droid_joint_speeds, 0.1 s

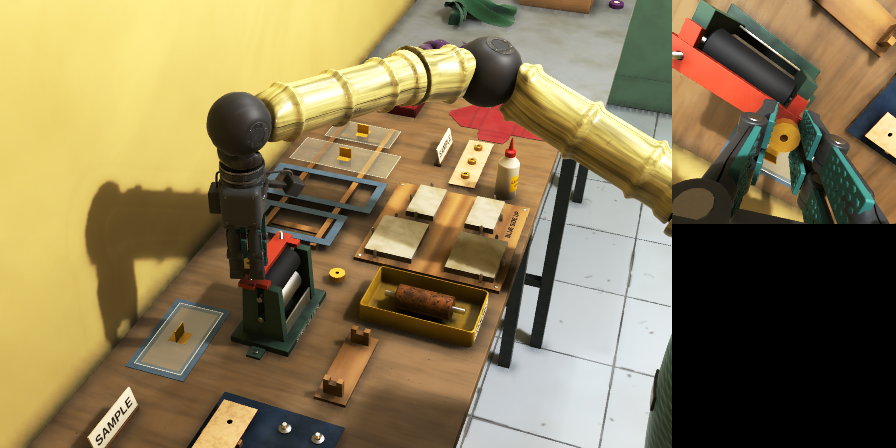R joints 108 19 87 81 107 95 -136, 800 56 153, 0 1 -100, -32 95 1, 23. Torso joints 441. Camera 311 946 931, 30 -76 -58, -93 -37 0

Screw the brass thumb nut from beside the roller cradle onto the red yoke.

[-0.02, 0.01, -0.01, 0.01, -0.02, -0.03, 0.00, 0.89, 0.000]
